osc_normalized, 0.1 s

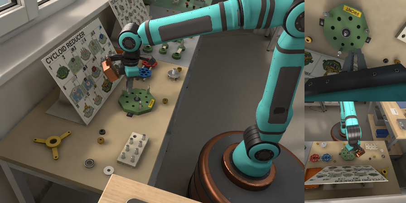R 681 63 838, -1 1 -100, -50 86 1, 11. Camera 461 851 1465, 11 -76 -64, -97 -23 10

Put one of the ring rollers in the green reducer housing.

[0.021, -0.043, -0.077, 0.000, 0.000, 0.000, 1.00]
